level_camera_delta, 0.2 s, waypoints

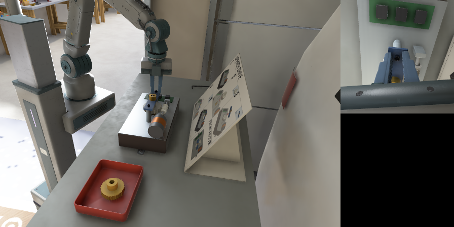R -35 439 832, 0 100 0, 100 0 2, 16. Base. Camera 573, 2 55 83, 100 -5 0

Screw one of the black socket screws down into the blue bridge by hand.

R500500500500437501500 B500500500
